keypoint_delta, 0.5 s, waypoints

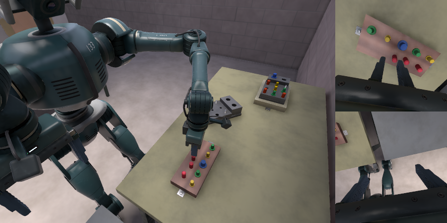R -229 306 174, 0 100 0, -54 0 -84, 110. L 76 508 394, 0 100 1, -34 1 -94, 28. Base. Camera 582, -3 64 77, 100 5 0

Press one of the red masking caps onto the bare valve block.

R500500500 L498500498513500496488500501 B500500500
